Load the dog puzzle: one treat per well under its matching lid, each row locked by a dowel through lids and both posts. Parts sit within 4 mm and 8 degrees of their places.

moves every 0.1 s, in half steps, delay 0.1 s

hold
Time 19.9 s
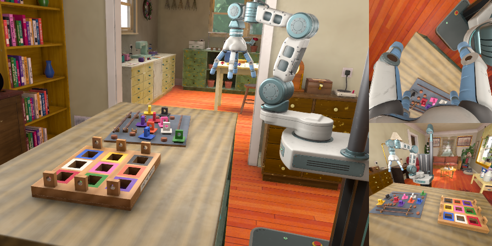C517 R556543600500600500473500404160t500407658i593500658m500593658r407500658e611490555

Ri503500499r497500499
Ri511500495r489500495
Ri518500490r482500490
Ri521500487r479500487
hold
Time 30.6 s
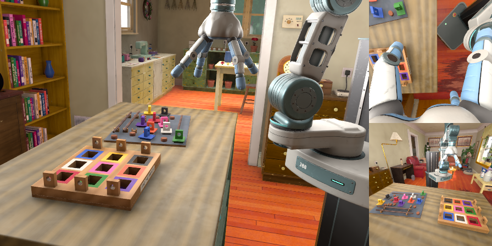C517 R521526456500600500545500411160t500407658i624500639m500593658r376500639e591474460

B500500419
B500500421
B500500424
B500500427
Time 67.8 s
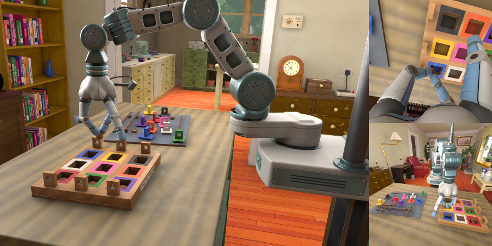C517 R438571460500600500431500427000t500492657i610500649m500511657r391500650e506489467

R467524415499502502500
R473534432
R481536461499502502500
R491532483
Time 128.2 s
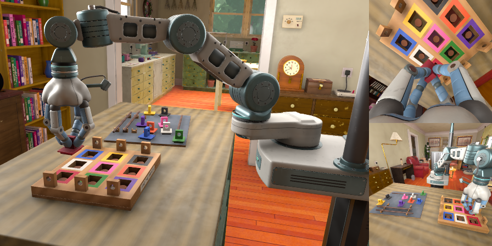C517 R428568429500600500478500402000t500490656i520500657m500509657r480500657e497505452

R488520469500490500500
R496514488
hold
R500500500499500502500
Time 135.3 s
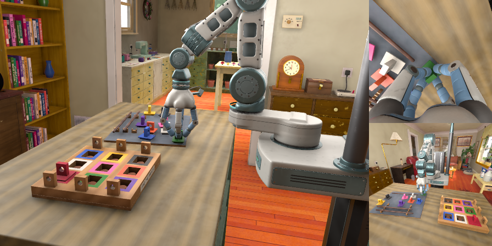C517 R498586511500600500493500400004t500491658i522500657m500514658r476500658e549472496

Rt500504497i492500497m500492496r509500497
Rt500508494i485500493m500485491r515500493
R500498500t500511494i483500492m500482490r517500492
R500484500t500510494m500484490
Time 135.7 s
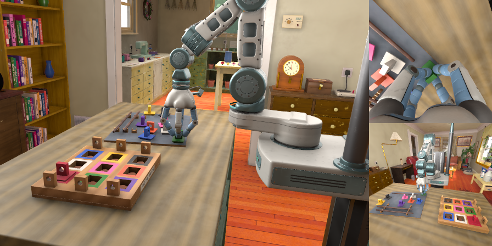C517 R498586511500600500493500400001t500492656i520500656m500512657r479500656e549472496

R499466497t500508496i486500494m500487493r513500494
R494446487t500506497i489500495m500490494r510500495
R483432474501502498500i488500495m500489494r511500495
R470436449t500507496i486500494m500487493r513500494
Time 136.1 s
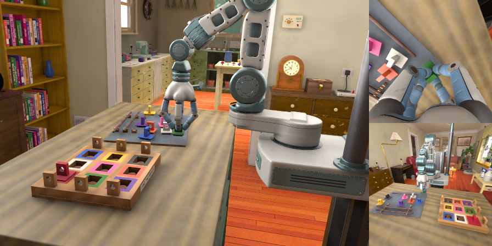C517 R497575509500600500493500400001t500492656i520500657m500512657r479500656e556472493

R459448429500502500500t500509495i484500493m500485492r515500493
R451466415498502499500i484500492m500485491r516500492
R447482410498504499500
R446494407
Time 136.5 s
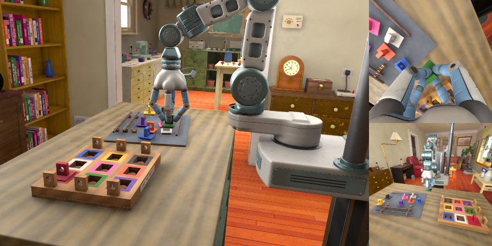C517 R487567492500600500491500400000t500493656i520500657m500512656r479500656e552472487

R447498405500502500500t500507496i486500494m500487493r513500494
R448500408500504500500t500506497i488500495m500489494r511500495
R446500407
R446500407499502502500i489500495m500490495
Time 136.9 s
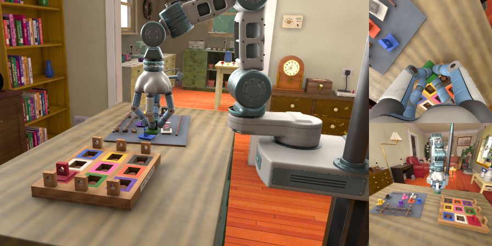C517 R475567472501600501488501401001t500492656i520500657m500512656r479500656e540472479

R448500408499502502500i488500494m500489494
R448500408499504502500t500507496i486500493m500487493r513500494
R446500407t500506496i488500494m500489494r511500495
R448500408499502502500t500506497m500490495
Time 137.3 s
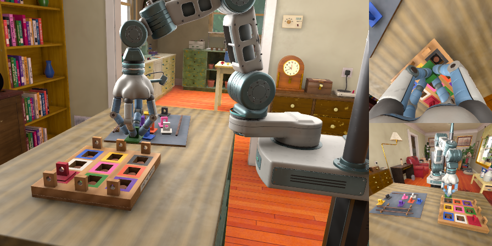C517 R464567452501600501486501401001t500492656i520500657m500512657r479500656e528476469

R448500408499504502500m500489494
R447500410t500507496i486500493m500487493r513499494
R447500410499502502500t500509495i484499492m500485492r515499493
R452504417499502502500i483499492m500485491r516499492
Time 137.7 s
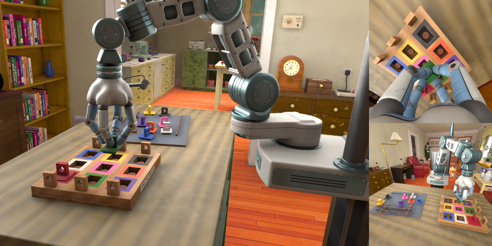C517 R453567432501600501484501401000t500493656i520500657m500512657r479500656e517483457

R459508429499504502500
R472516453
R486520477
R495514492
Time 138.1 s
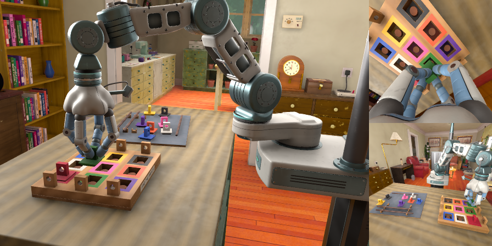C517 R446570422501600501482501402000t500493656i520500657m500512656r479500656e510489450

Rt500505497i489499494m500490494r510499495
Rr510499495
R500498500r510499495
R499500502i488499495m500490495r511499495
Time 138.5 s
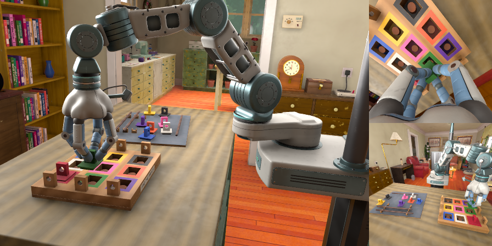C517 R446571421500600500482500402001t500492656i520500656m500512656r479500656e510490450

R501514503
R501530503
R501538503
R502540504
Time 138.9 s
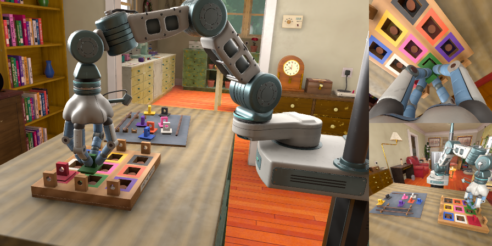C517 R446576422500600500482500402001t500492656i520500657m500512656r479500656e509490450

R501534503
R502526501
R500514500
hold
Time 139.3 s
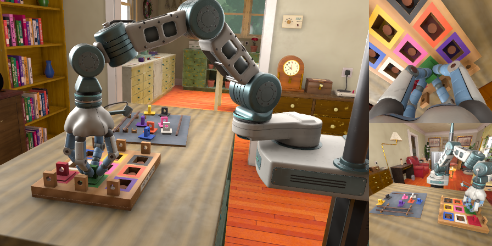C517 R446582422500600500482500402001t500492656i520500657m500512656r479500656e508492449

hold
R502500501
Rt500504498i491499496m500493496r508499497
R501500498t500501499i497500499m500497499r503500499
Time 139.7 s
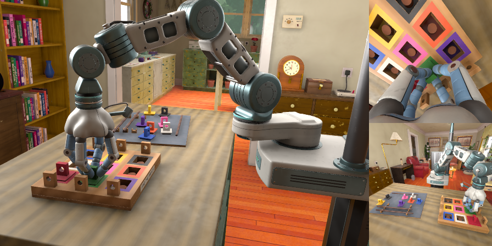C517 R447582422500600500482500402001t500492656i520500657m500512656r479500656e508492449

R498498496t500499500i501500500m500501500r499500500
Rt500497500i503500500m500503500r497500500
Rt500495500i505500500m500505500r495500500
Rt500484500i510500500m500511500r490500500
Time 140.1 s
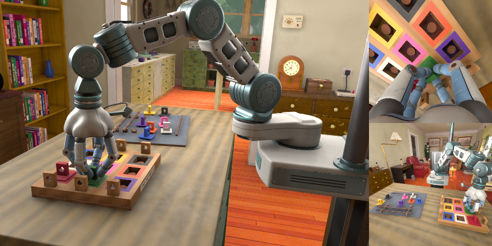C517 R446582421500600500482500402007t500489656i523500657m500515657r476500657e508492449

Rt500486501i507500501r493500501
Ri501500501r499500501
Rt500497501i495500501r505500501
R500498500i495500500m500502501
